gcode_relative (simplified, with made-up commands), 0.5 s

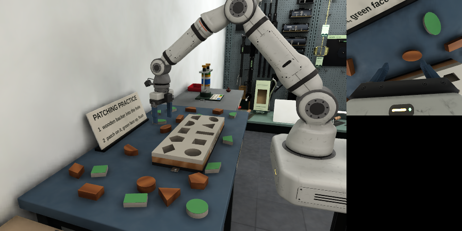R 628 -92 75, 0 0 -100, -35 -94 0, 87. Base. Camera 294 863 420, 27 -91 -32, -96 -28 -1

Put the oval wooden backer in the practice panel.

G91 G1 X-6.8 Y-24.6 Z-28.3 A0.1 B0.0 C-0.5 S87.0
